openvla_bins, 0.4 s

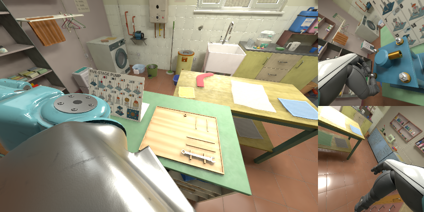R 535 393 50, 0 71 70, 92 -27 28, 96, tips 15 -12 123, 21 106 124, 4 106 125. L -626 6 611, -22 74 63, 34 67 -66, 10, tips 18 -29 106, 17 -65 108, 7 -43 72. Base. Head 53 45. Camera 1457, 0 -71 -70

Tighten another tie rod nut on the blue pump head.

128 128 128 128 128 128 255 128 128 128 128 128 128 128 128 128 131 115 116 126 129 127 26 128 128 128 128 128 128 128 128 128 128 128 128 128 128
